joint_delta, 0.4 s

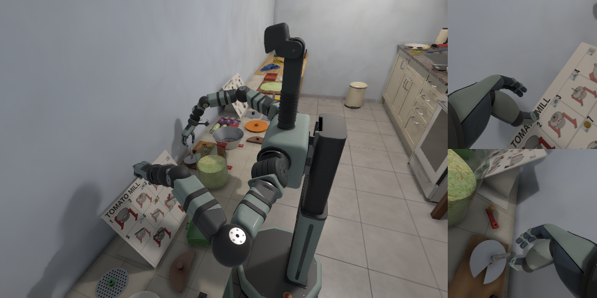R joints 102 36 67 67 42 -30 -105, 616 -188 909, 0 0 -100, 50 87 0, 30, tips 13 18 105, 20 61 106, 6 60 106, -8 34 55. L joints 150 86 51 123 42 11 -69, 517 311 1093, 49 -14 -86, -83 22 -51, 44, tips 13 -11 104, 20 -68 105, 5 -68 105, -8 -34 55. Torso joints 702. Base. Camera 7 771 1629, 31 -76 -57, -94 -34 -5

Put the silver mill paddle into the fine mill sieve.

R492501498500491503497499t500500500i500500500m500500500r500500500 L500500500500500500500501t500500500i500500500m500499500r500500500 B500500500
